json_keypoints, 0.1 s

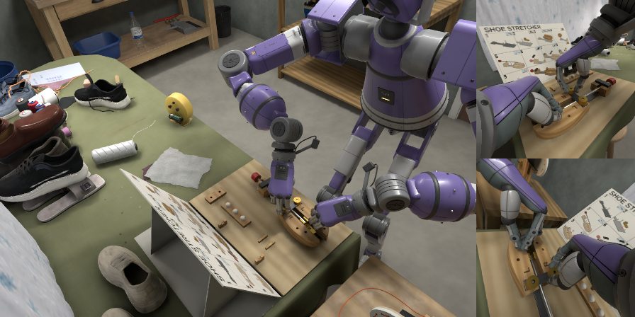R 488 -53 803, 3 2 -100, 88 47 3, 12, tips 13 31 124, 24 57 125, 5 58 126, -10 43 56. L 458 34 802, -11 -48 -87, -88 45 -14, 0, tips 15 -41 124, 22 -51 126, 4 -49 125, -11 -46 118. Base. Camera 1008 325 1595, -50 -53 -68, -67 74 -8
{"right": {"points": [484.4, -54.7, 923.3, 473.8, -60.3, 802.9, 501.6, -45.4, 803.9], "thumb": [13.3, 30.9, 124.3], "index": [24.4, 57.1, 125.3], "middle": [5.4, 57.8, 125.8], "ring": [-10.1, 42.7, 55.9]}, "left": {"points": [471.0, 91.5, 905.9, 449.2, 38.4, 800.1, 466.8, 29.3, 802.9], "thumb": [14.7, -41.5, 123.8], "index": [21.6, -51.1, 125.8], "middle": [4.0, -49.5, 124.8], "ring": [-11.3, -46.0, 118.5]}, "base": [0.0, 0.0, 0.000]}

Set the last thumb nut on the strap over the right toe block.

{"right": {"points": [483.3, -53.8, 921.3, 477.9, -52.8, 801.0, 497.9, -53.1, 801.7], "thumb": [15.5, 50.6, 117.6], "index": [22.3, 47.5, 121.8], "middle": [5.0, 45.5, 120.5], "ring": [-10.1, 42.7, 55.8]}, "left": {"points": [470.7, 92.6, 898.1, 447.3, 39.4, 792.6, 464.9, 30.3, 795.1], "thumb": [15.7, -44.5, 122.9], "index": [20.7, -47.4, 124.5], "middle": [3.9, -49.8, 124.4], "ring": [-12.2, -51.6, 121.7]}, "base": [-0.1, 0.0, 0.000]}
